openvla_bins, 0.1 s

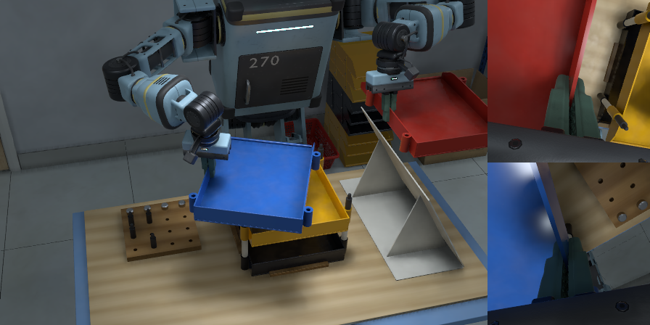R -87 23 1610, 3 68 73, -98 -11 14, 3. L 377 -121 1652, 6 92 38, -97 14 -19, 3. Base. Camera 1240, 0 -80 -60

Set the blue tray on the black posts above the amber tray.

137 127 130 128 116 119 0 128 128 128 128 128 128 1 128 128 128
